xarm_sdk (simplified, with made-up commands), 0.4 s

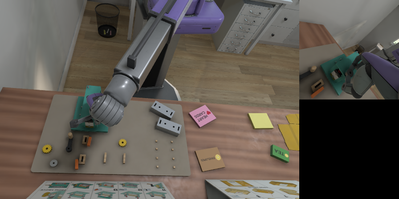R 503 -450 114, 0 0 -100, -99 -14 0, 3, tips 17 30 104, 18 65 105, 7 32 70, -8 28 65, -17 31 57. Base. Camera 885 -458 766, -52 28 -81, 23 96 18
arm.set_servo_cartesian([503.3, -450.0, 114.1, 179.8, -0.1, -82.1])
arm.set_gripper_position(30)
arm.move_thumb(17.2, 30.3, 104.2)
arm.move_index(17.8, 64.9, 105.5)
arm.move_middle(6.9, 32.2, 70.3)
arm.move_ring(-8.1, 28.2, 64.8)
arm.move_little(-17.2, 31.1, 56.5)
base.move(0.0, 0.0, 0.0)

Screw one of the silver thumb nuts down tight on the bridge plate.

arm.set_servo_cartesian([501.8, -451.3, 113.6, 180.3, 0.3, -47.9])
arm.set_gripper_position(75)
arm.move_thumb(16.2, 25.3, 104.1)
arm.move_index(16.8, 68.5, 105.5)
arm.move_middle(6.9, 31.6, 70.9)
arm.move_ring(-7.6, 28.2, 64.9)
arm.move_little(-16.2, 31.1, 56.5)
base.move(0.2, -0.1, 0.0)
